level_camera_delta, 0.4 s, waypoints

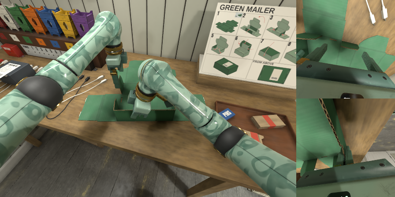R -55 418 284, -35 94 0, 1 1 -100, 2. L -130 374 459, 0 100 -2, -1 2 100, 110. Base. Head 0 49. Camera 468, 0 75 66, 100 0 0

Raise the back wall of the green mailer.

R500510501500500500498 L500545500501500500500 B500500501
